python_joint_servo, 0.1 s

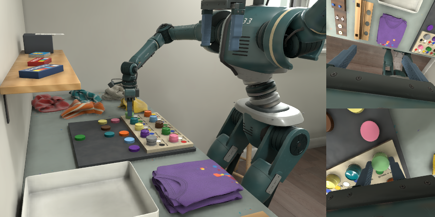R joints 82 71 -113 101 -100 61 -135, 395 -390 780, 0 -1 -100, -21 -98 1, 40. L joints -14 128 34 109 130 -91 36, 365 304 1161, 0 0 -100, 0 -100 0, 110. Torso joints 386. Base. Camera 738 903 1213, -35 -89 -30, -93 36 2
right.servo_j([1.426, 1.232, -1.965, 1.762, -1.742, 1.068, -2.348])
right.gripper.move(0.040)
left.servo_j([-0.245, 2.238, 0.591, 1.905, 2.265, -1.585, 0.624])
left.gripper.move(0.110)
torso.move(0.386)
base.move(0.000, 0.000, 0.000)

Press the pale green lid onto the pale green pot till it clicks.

right.servo_j([1.425, 1.242, -1.962, 1.771, -1.744, 1.061, -2.348])
right.gripper.move(0.050)
left.servo_j([-0.241, 2.238, 0.592, 1.903, 2.267, -1.589, 0.623])
